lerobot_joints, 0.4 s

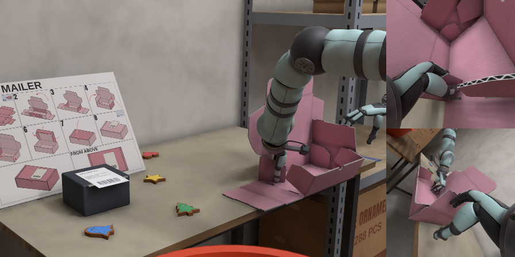R joints 76 77 -93 112 27 0 50, 507 -176 108, 30 28 -91, 50 77 40, 71, tips 12 -3 104, 17 81 105, 3 81 105. L joints 100 32 -127 70 -3 10 104, 599 63 15, 10 0 -99, -50 86 -5, 0, tips 15 -33 104, 21 -43 105, 3 -44 104. Torso joints 238. Base. Camera -171 1102 471, 70 -67 -25, -69 -73 1
{"right_j1.pos": 76.4, "right_j2.pos": 77.4, "right_j3.pos": -92.8, "right_j4.pos": 111.5, "right_j5.pos": 27.4, "right_j6.pos": -0.2, "right_j7.pos": 50.0, "right_grip.pos": 88, "right_thumb_x.pos": 12.4, "right_thumb_y.pos": -2.8, "right_thumb_z.pos": 104.2, "right_index_x.pos": 17.4, "right_index_y.pos": 80.9, "right_index_z.pos": 104.8, "right_middle_x.pos": 2.9, "right_middle_y.pos": 81.3, "right_middle_z.pos": 105.2, "left_j1.pos": 99.8, "left_j2.pos": 32.0, "left_j3.pos": -127.4, "left_j4.pos": 70.2, "left_j5.pos": -3.1, "left_j6.pos": 10.2, "left_j7.pos": 103.7, "left_grip.pos": 0, "left_thumb_x.pos": 15.1, "left_thumb_y.pos": -33.3, "left_thumb_z.pos": 104.0, "left_index_x.pos": 21.4, "left_index_y.pos": -42.9, "left_index_z.pos": 105.3, "left_middle_x.pos": 2.9, "left_middle_y.pos": -43.6, "left_middle_z.pos": 104.0, "t1.pos": 237.8, "forward.pos": 0.0, "left.pos": 0.0, "turn_left.pos": 0.0}

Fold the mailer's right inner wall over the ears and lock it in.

{"right_j1.pos": 62.4, "right_j2.pos": 75.0, "right_j3.pos": -74.9, "right_j4.pos": 117.1, "right_j5.pos": 33.7, "right_j6.pos": -19.8, "right_j7.pos": 64.6, "right_grip.pos": 97, "right_thumb_x.pos": 12.4, "right_thumb_y.pos": -4.7, "right_thumb_z.pos": 104.2, "right_index_x.pos": 17.7, "right_index_y.pos": 86.8, "right_index_z.pos": 104.5, "right_middle_x.pos": 3.0, "right_middle_y.pos": 83.2, "right_middle_z.pos": 105.2, "left_j1.pos": 97.8, "left_j2.pos": 31.3, "left_j3.pos": -126.5, "left_j4.pos": 68.5, "left_j5.pos": -3.6, "left_j6.pos": 10.2, "left_j7.pos": 102.7, "left_grip.pos": 0, "left_thumb_x.pos": 15.4, "left_thumb_y.pos": -54.0, "left_thumb_z.pos": 95.0, "left_index_x.pos": 16.8, "left_index_y.pos": -31.2, "left_index_z.pos": 99.8, "left_middle_x.pos": 3.5, "left_middle_y.pos": -38.8, "left_middle_z.pos": 101.4, "t1.pos": 237.0, "forward.pos": 0.0, "left.pos": 0.0, "turn_left.pos": 0.0}
